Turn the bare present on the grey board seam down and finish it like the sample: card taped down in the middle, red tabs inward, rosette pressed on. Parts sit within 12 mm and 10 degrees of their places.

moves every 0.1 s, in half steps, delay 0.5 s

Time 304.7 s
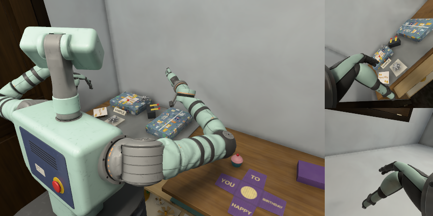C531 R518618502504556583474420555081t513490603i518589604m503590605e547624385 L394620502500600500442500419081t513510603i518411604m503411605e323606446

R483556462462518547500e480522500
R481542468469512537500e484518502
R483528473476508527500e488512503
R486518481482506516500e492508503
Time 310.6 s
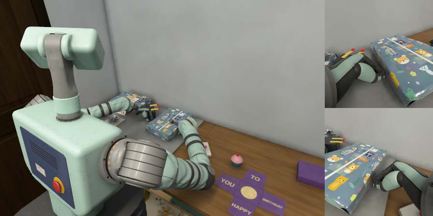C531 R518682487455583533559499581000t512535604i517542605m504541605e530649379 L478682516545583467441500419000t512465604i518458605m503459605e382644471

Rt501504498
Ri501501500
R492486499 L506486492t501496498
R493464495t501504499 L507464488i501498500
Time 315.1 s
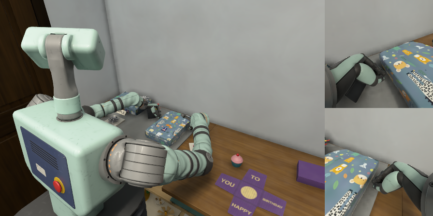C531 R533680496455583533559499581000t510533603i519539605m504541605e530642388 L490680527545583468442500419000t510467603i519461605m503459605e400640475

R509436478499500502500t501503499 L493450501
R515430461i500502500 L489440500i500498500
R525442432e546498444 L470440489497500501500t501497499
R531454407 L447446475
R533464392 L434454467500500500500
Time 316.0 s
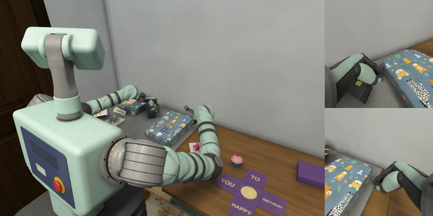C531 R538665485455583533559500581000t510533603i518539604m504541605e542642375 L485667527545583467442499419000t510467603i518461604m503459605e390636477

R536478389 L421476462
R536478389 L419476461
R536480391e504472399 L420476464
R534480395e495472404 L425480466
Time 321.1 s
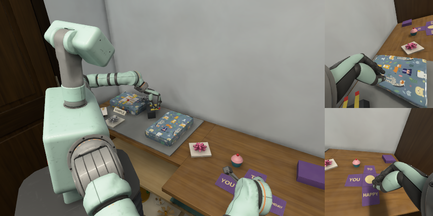C531 R564651369477583551591500542000t510533604i518539604m503541605e504630283 L481653509504597475402499479011t511473604i519450607m503450606e381610515

L388516517535548535500i500501500
L388518517533548536500
L386518517529550539500
L386520517527550540500
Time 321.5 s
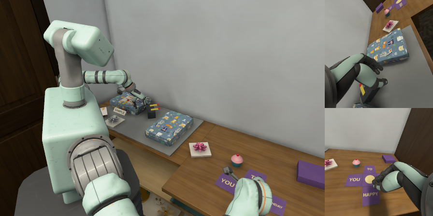C531 R564651369477583551591500542000t510533604i518539604m503541605e504630283 L457656514482598511402481509024t512479604i518442606m503444605e367606508

L386522518524550541500e448504439
L385524520521550542500e452522429
L386528518516550544500e453536421
L393532517512546542500e466552416
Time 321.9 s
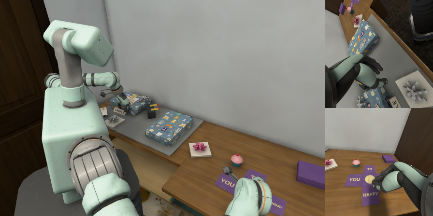C531 R564651369477583551591500542000t510533604i518539604m503541605e504630283 L432660519470585544418453534022t512478604i518443606m503444605e354606497

L416532512507534534500e479546432
L447528506504522521500
L473518502502510512500
hold
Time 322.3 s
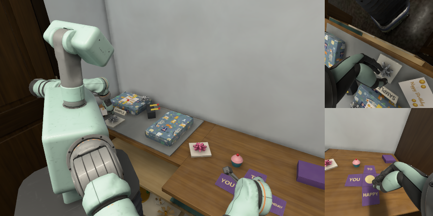C531 R564651369477583551591500542000t510533604i518539604m503541605e504630283 L404666524471564571459424551022t512478604i518443606m503444605e343611481

hold
hold
hold
hold
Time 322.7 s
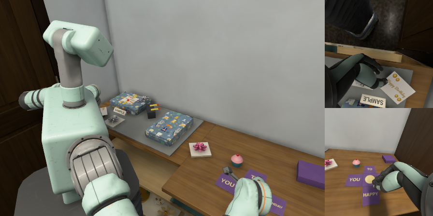C531 R564651369477583551591500541000t510533604i518539604m503541605e504630283 L392671526475557578482417553022t512478604i518443606m503444605e340617471

L500498500
L502498501
hold
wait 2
L497518507501502498500
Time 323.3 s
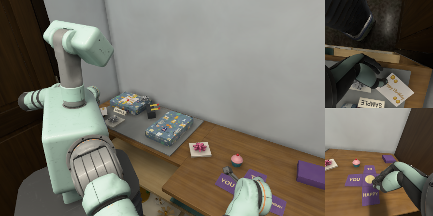C531 R564651369477583551591500542000t510533604i518539604m503541605e504630283 L392671526474556578483417553022t512478604i518443606m503444605e340617471

L494538515
L492538518
L491530522502500501500
L490518524
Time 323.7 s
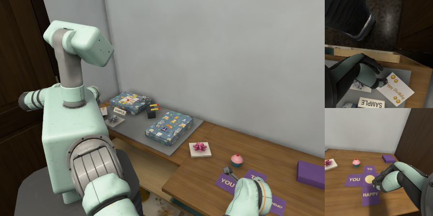C531 R564651369477583551591500541000t510533604i518539604m503541605e504630283 L392672527474556578483417553022t512478604i518443606m503444605e340617472

L489508526e506512502
L491502527
L492498523
L494496513
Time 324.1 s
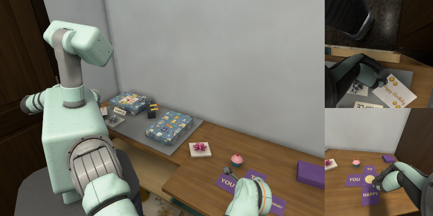C531 R564651369477583551591500541000t510533604i518539604m503541605e504630283 L391680531475556579483417553022t512478604i518443606m503444605e342622471

hold
hold
hold
hold
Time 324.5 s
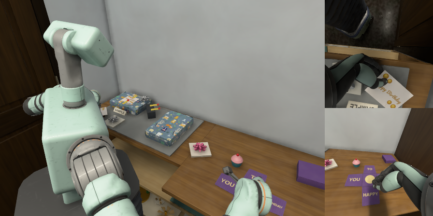C531 R564651369477583551591500541000t510533604i518539604m503541605e504630283 L389681537475555579483417553022t512478604i518443606m503444605e343624472

Lt500496500i500506500m500505500
hold
Li500506499m500505500
Lt500497500i500507499m500505500
Lt500497500m500505500
Lt500497500i500504500m500505500
Lt500497500i500504500m500505500
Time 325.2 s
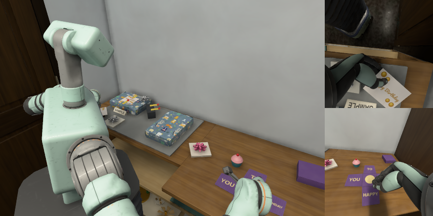C531 R564651369477583551591500541000t510533604i518539604m503541605e504630283 L389681537475555579483417553018t512476604i518446606m503446605e343624472

Lt500496500i500504500m500505500
Li500504500m500505500
Lt500496500
Lt500499500i499501500m500501500e504518491
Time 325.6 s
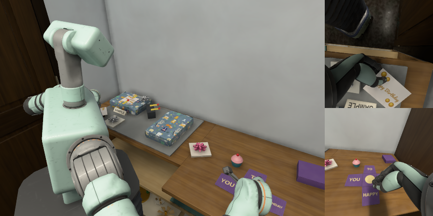C531 R564651369477583551591500541000t510533604i518539604m503541605e504630283 L389681537475555579483417553008t513473604i518453605m503452605e343624472

Lt501495498i499503498m500501498e511548474
Lt501490496i499506497m500502498e521568466
Lt501489496e527570463
L498486499m501503499e519542480
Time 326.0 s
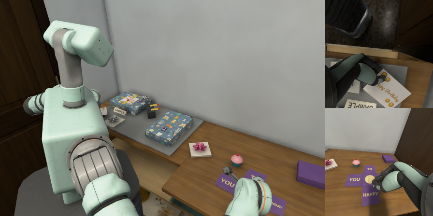C531 R564651369477583551591500541000t510533604i518539604m503541605e504630283 L389681537475555579483417553000t513470604i518456605m503457606e343624472

L498470499t501491497e503504499
L503456499500498500500e492480514
L508448497498494499500i499506498e490472524
L533444490498482499500e500460556
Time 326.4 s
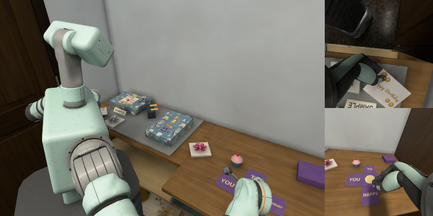C531 R564651369477583551591500541000t510533604i518539604m503541605e504630283 L389681537475556579483417553000t513468604i518458605m503457605e347636466

L567440485500466500500
L596448480500454500500
L612460476498448499500
L617470476498444499500
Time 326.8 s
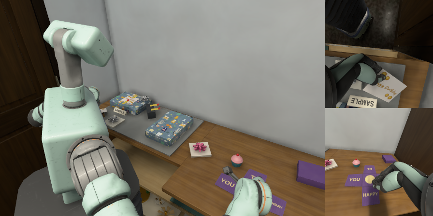C531 R564651369477583551591500541000t510533604i518539604m503541605e504630283 L389674537474556579482417553000t513467604i518458604m504458605e346634468

L618476474498442499500
Re502500501 L609478475499446497500e628406592
L595482477499450497500e615440562
Re500502500 L589486479499452497500e600492541
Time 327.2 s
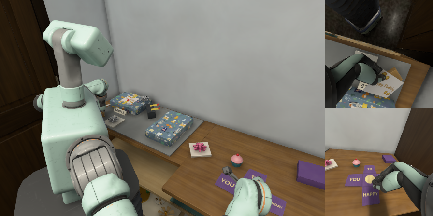C531 R564651369477583551591500541000t510533604i518539604m503541605e504630283 L405663533454556569468417546000t513467604i517459605m504458605e355618495

L595486482499450497500e595530532
L605488479499448497500e605546525
L610492477499446497500
L615492475501444498500
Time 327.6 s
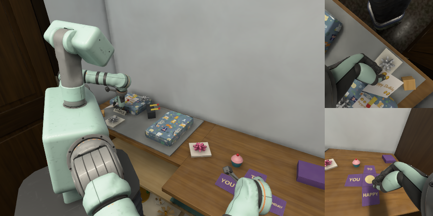C531 R564651369477583551591500541000t510533604i518539604m503541605e504630283 L429659527430555545453417530000t513467604i517459605m504458605e382598517

L615494475501442498500
L613496474502442496500
L611498474500442496500
L611502474499442497500e596518480
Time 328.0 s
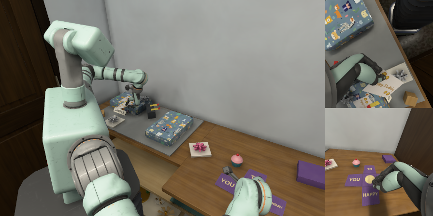C531 R564651369477583551591500541000t510533604i518539604m503541605e504630283 L450656522418556515445417510000t513467604i517459605m504458605e404605523

L609506473501442498500e592520474
L609508475501442498500e588518468
L604514475501444498500
L597520476502448496500
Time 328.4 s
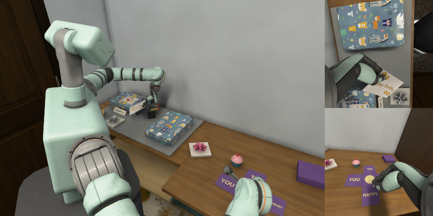C531 R564651369477583551591500541000t510533604i518539604m503541605e504630283 L476656515420556479446417486000t513467604i517459605m504458605e427608522

L571524482502460496500e554524465
L542526488501474498500
L518518494501486498500
hold
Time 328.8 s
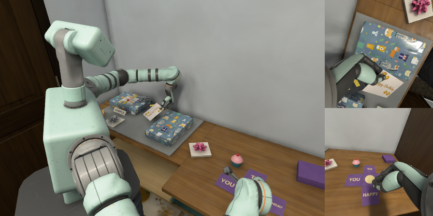C531 R564651369477583551591500541000t510533604i518539604m503541605e504630283 L501657509436555447458417465000t513467604i517459605m504458605e447611515

hold
hold
L499514502508500492500
L502530505517500486500
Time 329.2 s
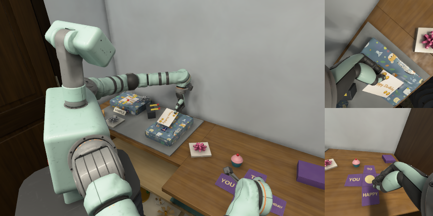C531 R564651369477583551591500541000t510533604i518539604m503541605e504630283 L515663505451556433468417455000t513467604i517459605m504458605e456614510

L500534504520498484500
L498530504519498486500
L498518504512500492500
hold
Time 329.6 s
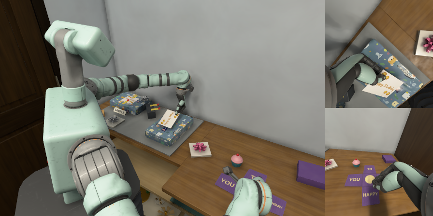C531 R564651369477583551591500541000t510533604i518539604m503541605e504630283 L516664505453557433467418453000t513467604i517459605m504458605e454615510

hold
hold
L498496499t500493498i500505498
L498494499t500498499i500502499m500501499
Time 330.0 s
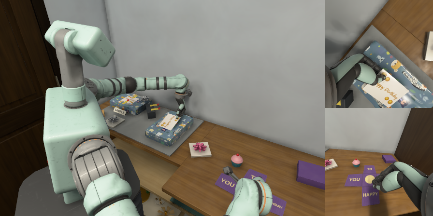C531 R564651369477583551591500542000t510533604i518539604m503541605e504630283 L517672507460571442460429442000t513468604i517457605m504458605e450619511

L496492498t500501500i500499500m500499500
L496492498t500501500m500498500
L498494499t500502500i500498500m500498500
L499492502t500503500i500497500m500497500
L499492502t500507500i500492500m500493500
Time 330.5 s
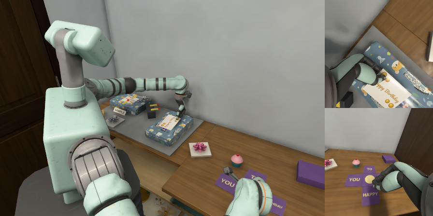C531 R564651369477583551591500542000t510533604i518539604m503541605e504630283 L517672507460571442460429442000t513468604i517457605m504458605e450619511

L500492504t500508500i500490500m500490500
L506494511t500505500
L512496518
L513496521m499498500
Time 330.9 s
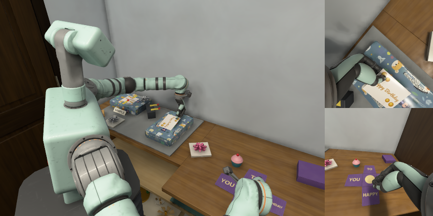C531 R564651369477583551591500542000t510533604i518539604m503541605e504630283 L517671507460571442460429442002t512470604i517456605m504456605e450619512

L511496520t500500501
L506496511
hold
hold
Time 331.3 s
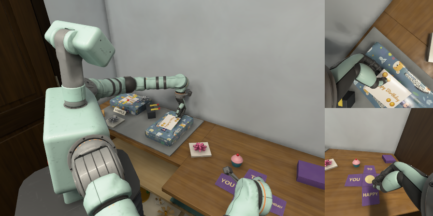C531 R564651369477583551591500541000t510533604i518539604m503541605e504630283 L518670509460571442460429442018t512477604i517446605m504446605e452618511

hold
hold
L504482511i500499500m500499500
L508466521500502500500
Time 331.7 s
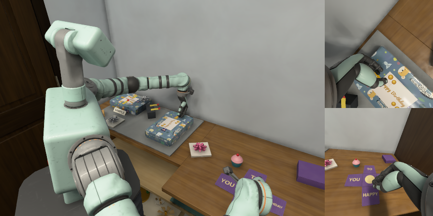C531 R564651369477583551591500541000t510533604i518539604m503541605e504630283 L520670512460571442460429442019t512477605i517445605m503445605e455617509

L492462529501524498500
L472470536503548497500
L461480540503558497500
L459488541501560498500
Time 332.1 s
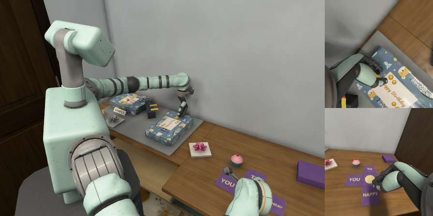C531 R564651369477583551591500541000t510533604i518539604m503541605e504630283 L521668513460571442460429442019t512477605i517445605m503445605e456616509

L457494538500562500500
L457496538502562501500
L457500538502562501500
L457502538502562501500
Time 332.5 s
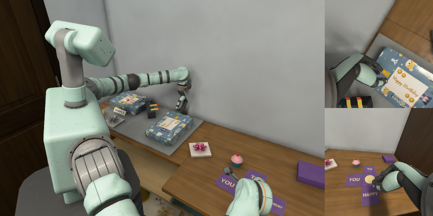C531 R564651369477583551591500542000t510533604i518539604m503541605e504630283 L516663521446572457443431455020t512477605i517444605m503444605e455613510

L455506539501562503500
L457512538500558504500
L466518529498546504500
L476522520499534502500
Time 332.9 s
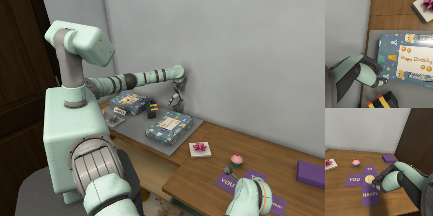C531 R564651369477583551591500542000t510533604i518539604m503541605e504630283 L507662531432573487429431486020t512477605i517444605m503444605e450614513

L487512510500518500500
hold
hold
hold
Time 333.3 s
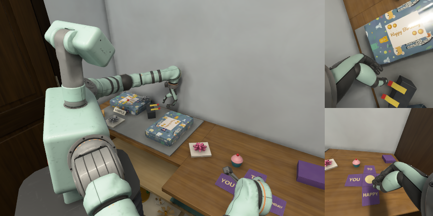C531 R564651369477583551591500542000t510533604i518539604m503541605e504630283 L498666541432571518431430518020t512477605i517444605m503444605e444617515

hold
hold
L496498498
hold
hold
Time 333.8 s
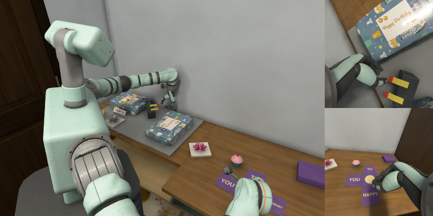C531 R564651369477583551591500542000t510533604i518539604m503541605e504630283 L497667541433571521432430521020t512477605i517444605m503444605e443618515

L486510503502500501500
L473522508
L470524509
L475520507
L478518506
L481514505499500502500
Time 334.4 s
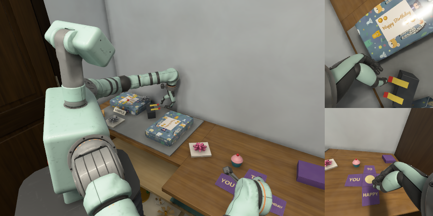C531 R564651369477583551591500542000t510533604i518539604m503541605e504630283 L496669542433571521432429521020t512477605i517444605m503444605e442619515

L488506502
hold
hold
hold
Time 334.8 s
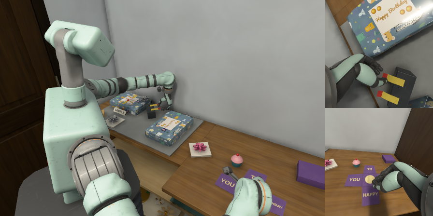C531 R564651369477583551591500542000t510533604i518539604m503541605e504630283 L491674544433571522433429521020t512477605i517444605m503444605e437621516

Lt500494500i500504500m500505500
hold
Lt500494500i500504500m500505500
Lt500494500i500505500m500505500
Lt500495500m500505500
Lt500494500i500505500m500505500
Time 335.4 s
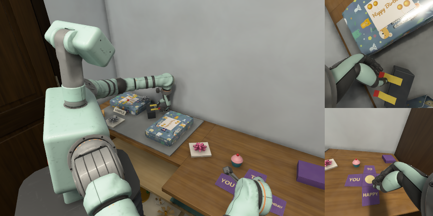C531 R564651369477583551591500542000t510533604i518539604m503541605e504630283 L489675544432570521433429521020t512477605i517444605m503444605e436622516

Lt500494500i500505500m500505500
Li500505500m500505500
L498488499t500497499i500501500m500501500
L496474500501500498500t501493497i500503498m500501499
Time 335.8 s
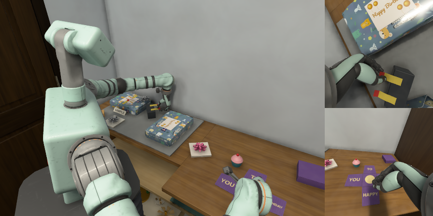C531 R564651369477583551591500541000t510533604i518539604m503541605e504630283 L489675544432570521433429521007t513469605i517450605m503451605e437622516

L494460493501504498500t501489495i500506497m501501498
L497450481499510497500t501488495i500507497m501503498
L507452457497524497500t501490496
L520460424496542494500m500505498
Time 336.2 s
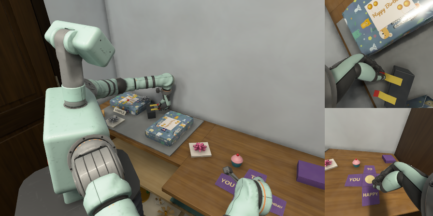C531 R564651369477583551591500541000t510533604i518539604m503541605e504630283 L489675544432570521433429521000t513466606i517453606m503456606e437621516

L526472403496554494500e502510496
L528484394494560493500t500491497
L527496396492560494500
L525506400492558494500
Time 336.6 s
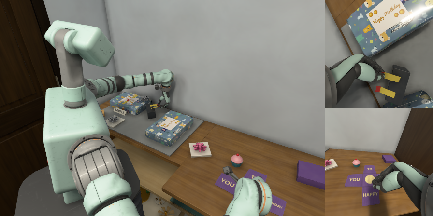C531 R564651369477583551591500542000t510533604i518539604m503541605e504630283 L490665539436572528434430528000t513463604i518454605m504454605e433617519

L520514417493546495500
L513520445494530498500
L506518470496518498500
hold
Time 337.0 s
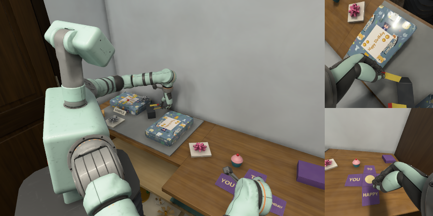C531 R564651369477583551591500542000t510533604i518539604m503541605e504630283 L496662521454575547446434553000t513463604i518454605m503455605e434620518

L498500499
hold
hold
hold
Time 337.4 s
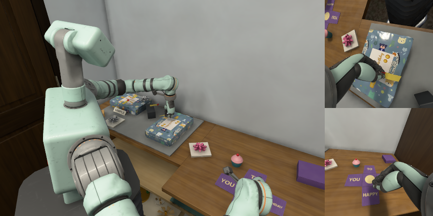C531 R564651369477583551591500542000t510533604i518539604m503541605e504630283 L501666506472578555463438569000t513463604i518454605m503455605e437625515

L501508498498492499500e503516493
L501520498494486498500
L503524499493486497500
L501522498494488498500
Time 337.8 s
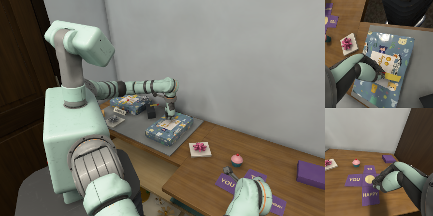C531 R564651369477583551591500542000t510533604i518539604m503541605e504630283 L501667505473579555464438570000t513463604i518454605m503455605e437625515

L499512497496492498500
hold
hold
hold
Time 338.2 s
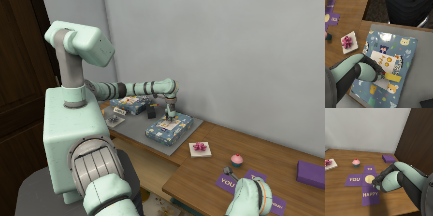C531 R564651369477583551591500541000t510533604i518539604m503541605e504630283 L502670505470580551459441569000t513463604i518454605m503455605e437629513

L498494499t500493497i499505498m500503498
L498492499t500498499i500502499m500501499
L500492500498500499500t500501500i500499500m500499500
L499492502t500501500i500499500m500499500
